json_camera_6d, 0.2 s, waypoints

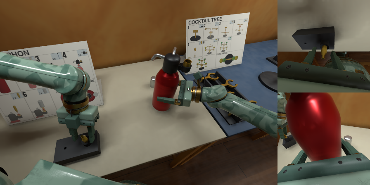R 108 -10 551, -92 -12 37, 34 -72 61, 96. L -192 157 424, -4 91 42, 100 7 -5, 49. Base. Camera 1398, 0 -64 -77
{"right": {"position": [0.108, -0.010, 0.551], "rotation": [-0.194, -0.684, -0.703, 0.339, -0.719, 0.606], "gripper": 0.096}, "left": {"position": [-0.192, 0.157, 0.424], "rotation": [0.071, -0.417, 0.906, 0.997, 0.065, -0.048], "gripper": 0.049}, "base": [0.000, 0.000, 0.000]}

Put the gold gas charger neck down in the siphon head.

{"right": {"position": [0.108, -0.010, 0.551], "rotation": [-0.194, -0.685, -0.702, 0.340, -0.718, 0.607], "gripper": 0.081}, "left": {"position": [-0.192, 0.157, 0.425], "rotation": [0.071, -0.417, 0.906, 0.997, 0.064, -0.048], "gripper": 0.009}, "base": [0.000, 0.000, 0.000]}
